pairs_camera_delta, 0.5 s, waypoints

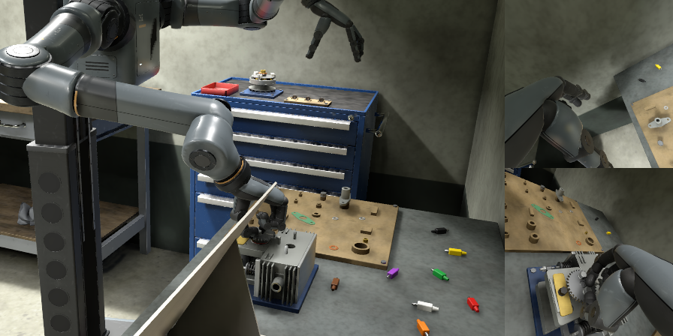R 14 123 1002, 0 93 36, 90 -15 41, 0, tips 17 35 107, 25 57 108, 6 44 73, -13 41 64. L 204 -283 1373, -4 95 32, -99 -7 7, 96, tips 17 13 122, 29 -106 123, 6 -107 125, -18 -107 121. Base. Camera 522, 4 -95 -32

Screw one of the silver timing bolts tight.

R: position x=-2 y=+2 z=+1 rotation rx=-1.1 ry=+34.2 rz=+12.0 thumb thumb_x=+1 thumb_y=+5 thumb_z=-2 index index_x=+0 index_y=-4 index_z=-2 middle middle_x=+0 middle_y=+0 middle_z=-6 ring ring_x=+0 ring_y=+0 ring_z=-4 | L: position x=+0 y=+0 z=+0 | base forward=+0 left=+0 turn_left=+0.0
